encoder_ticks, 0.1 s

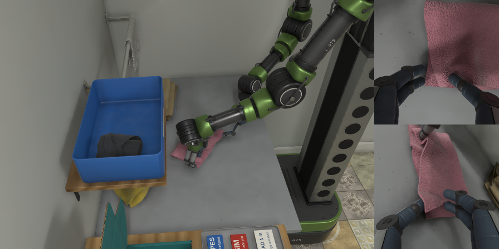R joints -43 -9 83 17 -47 53, 425 55 32, 75 15 -64, 60 -56 57, 24, tips 0 -21 146, 12 20 147, -12 19 147. L joints 6 21 51 32 -97 44, 538 205 24, 7 -5 -100, -56 -83 1, 38, tips 0 29 145, 12 -26 147, -12 -26 147. Torso joints 722. Base. Camera 574 1041 1001, -1 -73 -68, -100 4 -3
1558,1945,2990,2244,1518,2654,24,0,-21,146,12,20,147,-12,19,147,2121,2286,2633,2417,943,2552,38,0,29,145,12,-26,147,-12,-26,147,722,0,0,2048

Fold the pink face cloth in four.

1551,1953,3004,2265,1460,2676,27,0,-23,146,12,21,147,-12,22,147,2126,2295,2620,2414,945,2545,46,0,32,145,12,-31,147,-12,-31,147,722,0,0,2048
